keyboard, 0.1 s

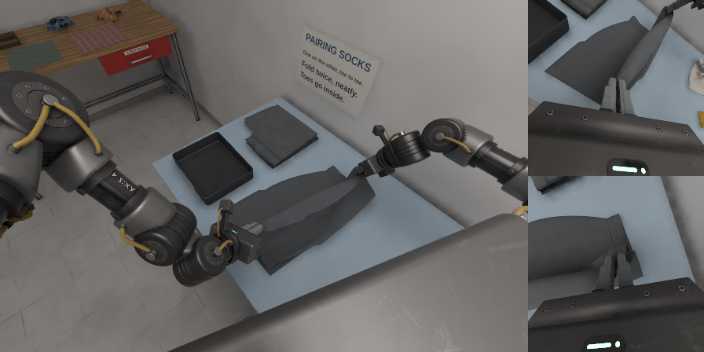R 324 638 495, -18 90 40, 87 -4 50, 8. L -21 579 257, 45 67 60, 86 -13 -49, 4. Base. Head -20 54. Camera 1591, 0 81 59, 100 0 0

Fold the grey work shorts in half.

R> a6 f4 w6 k1 l1 x3 L> a8 f7 w10 k1 x2
